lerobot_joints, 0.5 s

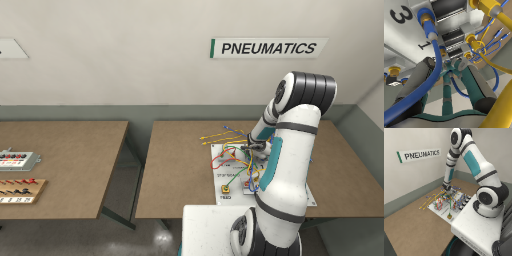R joints 16 42 122 -102 28 152, 506 -247 107, 19 -53 -82, 29 -77 57, 7, tips 0 -7 140, 9 -2 145, 10 8 145, -11 10 144, -10 -2 145. Torso joints 842. Base. Camera 19 186 933, 64 0 -77, 0 -100 0
{"j1.pos": 16.0, "j2.pos": 42.3, "j3.pos": 122.1, "j4.pos": -101.6, "j5.pos": 28.0, "j6.pos": 151.5, "grip.pos": 4, "thumb_x.pos": 0.0, "thumb_y.pos": -6.6, "thumb_z.pos": 140.5, "index_x.pos": 9.0, "index_y.pos": -2.3, "index_z.pos": 145.2, "middle_x.pos": 10.2, "middle_y.pos": 8.2, "middle_z.pos": 144.9, "ring_x.pos": -10.6, "ring_y.pos": 10.1, "ring_z.pos": 143.7, "little_x.pos": -10.0, "little_y.pos": -2.3, "little_z.pos": 145.0, "t1.pos": 841.6, "forward.pos": 0.0, "left.pos": 0.0, "turn_left.pos": 0.0}

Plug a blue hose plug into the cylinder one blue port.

{"j1.pos": 16.0, "j2.pos": 45.0, "j3.pos": 120.9, "j4.pos": -104.5, "j5.pos": 28.4, "j6.pos": 154.8, "grip.pos": 23, "thumb_x.pos": 0.0, "thumb_y.pos": 18.2, "thumb_z.pos": 118.5, "index_x.pos": -35.0, "index_y.pos": 11.7, "index_z.pos": 93.2, "middle_x.pos": -18.9, "middle_y.pos": -26.7, "middle_z.pos": 95.8, "ring_x.pos": 16.8, "ring_y.pos": -22.5, "ring_z.pos": 99.8, "little_x.pos": 33.6, "little_y.pos": 10.3, "little_z.pos": 94.2, "t1.pos": 841.6, "forward.pos": -0.1, "left.pos": -0.2, "turn_left.pos": 0.0}
